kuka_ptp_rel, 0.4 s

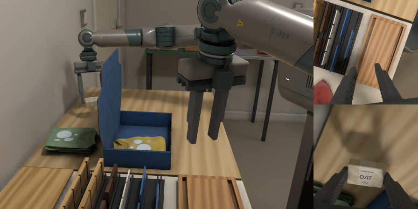R joints 76 53 -70 46 -85 92 -97, 681 -570 83, 0 29 -96, -100 2 0, 78. L joints 94 37 -76 102 99 -99 -23, 595 162 261, 0 -10 -99, -100 0 0, 41. Torso joints 702. Base. Camera 913 647 557, -37 -85 -37, -92 39 3

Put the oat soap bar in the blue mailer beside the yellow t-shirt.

R: PTP_REL {A1 -0.74, A2 9.48, A3 -0.50, A4 13.63, A5 3.08, A6 -0.66, A7 6.66}
R: GRIP(74.7)
